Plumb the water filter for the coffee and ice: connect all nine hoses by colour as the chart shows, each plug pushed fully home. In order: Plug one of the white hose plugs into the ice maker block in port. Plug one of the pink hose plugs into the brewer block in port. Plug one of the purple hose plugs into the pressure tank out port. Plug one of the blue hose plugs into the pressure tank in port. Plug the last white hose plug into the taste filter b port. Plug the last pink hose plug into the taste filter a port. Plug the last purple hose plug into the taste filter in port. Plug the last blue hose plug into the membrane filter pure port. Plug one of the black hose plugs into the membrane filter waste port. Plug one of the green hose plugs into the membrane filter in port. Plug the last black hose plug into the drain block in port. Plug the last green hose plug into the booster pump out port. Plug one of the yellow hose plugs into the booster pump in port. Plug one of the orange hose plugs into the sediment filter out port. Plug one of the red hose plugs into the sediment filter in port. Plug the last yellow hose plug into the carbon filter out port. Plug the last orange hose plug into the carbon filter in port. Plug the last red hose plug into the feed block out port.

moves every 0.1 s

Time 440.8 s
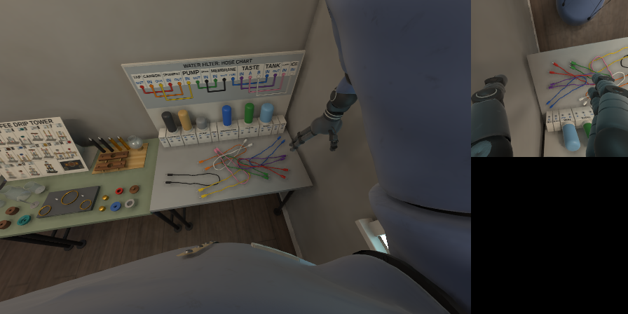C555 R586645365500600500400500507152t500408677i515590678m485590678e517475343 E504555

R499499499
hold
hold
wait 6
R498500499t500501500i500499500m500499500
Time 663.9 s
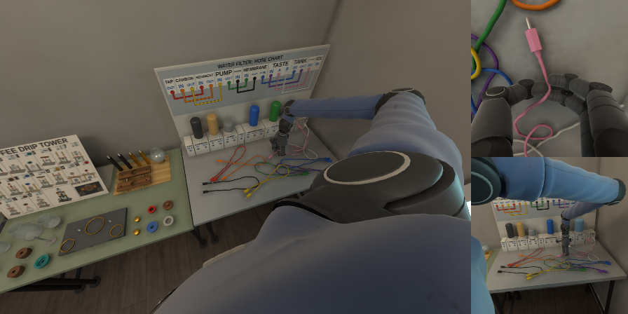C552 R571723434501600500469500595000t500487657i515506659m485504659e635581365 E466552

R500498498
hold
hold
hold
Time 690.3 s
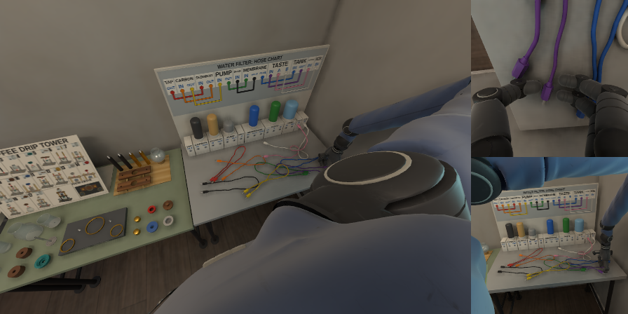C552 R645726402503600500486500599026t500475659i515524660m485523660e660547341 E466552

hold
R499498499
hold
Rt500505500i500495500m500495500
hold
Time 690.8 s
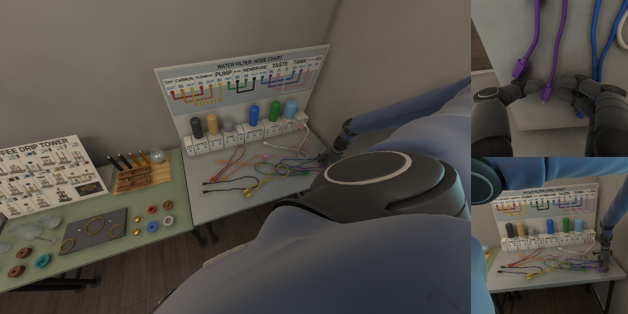C552 R645726402503600500486500599022t500477659i515522660m485521660e660547341 E466552

Rt500505500i500494500m500495500
Rt500503500i500495500m500495500
Rt500503500i500495500m500495500
Rt500503500i500495500m500495500
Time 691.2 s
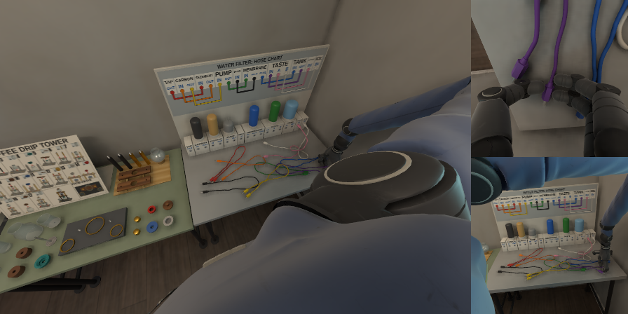C552 R645726402503600500486500599012t500481659i515516661m485516660e660547341 E466552

Rt500499500i500494500m500495500
R500499499i500494499m500500499
R500501499i500494499m500501499
Ri500494499
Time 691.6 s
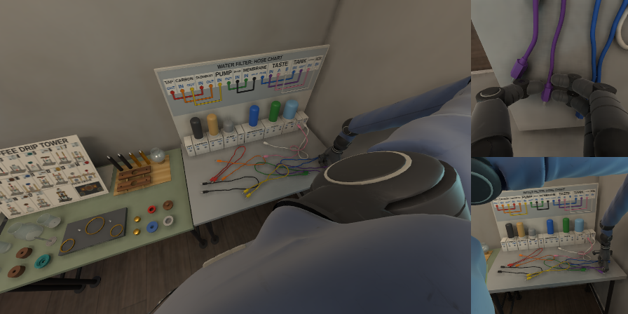C552 R645726402503600500486500599011t500479659i515512660m485514660e660547341 E466552

R500500498500499500500i500494499
R500501498
Ri500495500
Ri500495500
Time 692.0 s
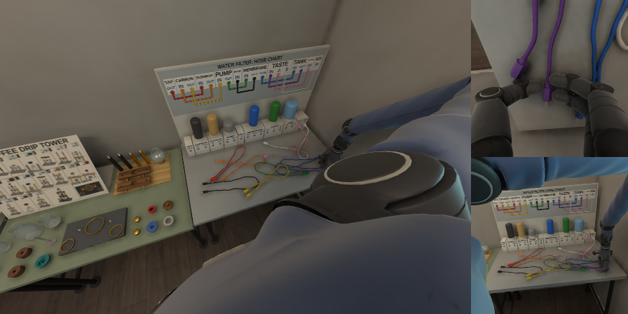C552 R645726402503600500486500599010t500479659i515509660m485515660e660547341 E466552

Rt500503499i500499499m500499500
Rt500509496i500495497m500495498
Rt500514493i500491494m500490495
R500501498t500516491i500488493m500489494
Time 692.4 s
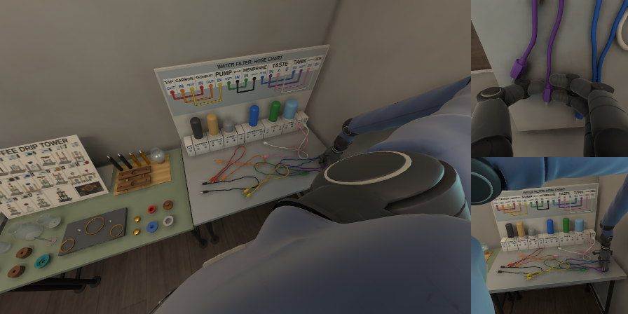C552 R645726402503600500486500599007t500482658i515508659m485514659e660547341 E466552

Rt500515492
Rm500489495
hold
Ri500488494
hold
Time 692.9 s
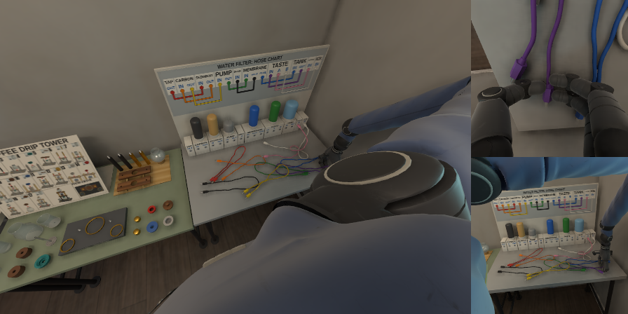C552 R645726402503600500486500599006t500483658i515508659m485514659e660548341 E466552

hold
hold
hold
hold
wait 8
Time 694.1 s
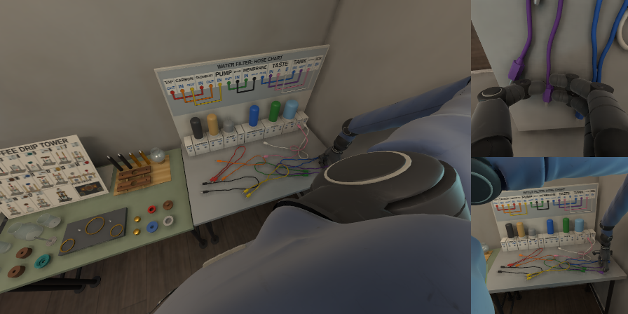C552 R645726402503600500486500599006t500483658i515508659m485514659e660548341 E466552

hold
hold
hold
hold
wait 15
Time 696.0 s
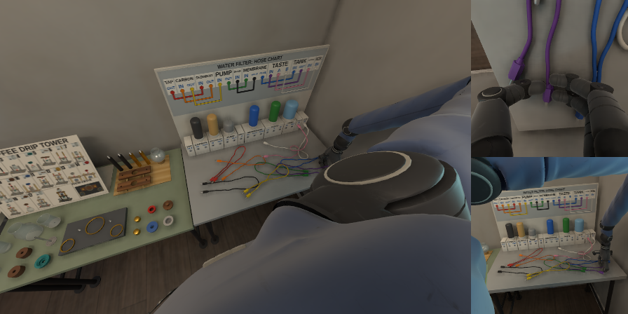C552 R645726402503600500486500599006t500483658i515508659m485514659e660548341 E466552

hold
hold
hold
hold
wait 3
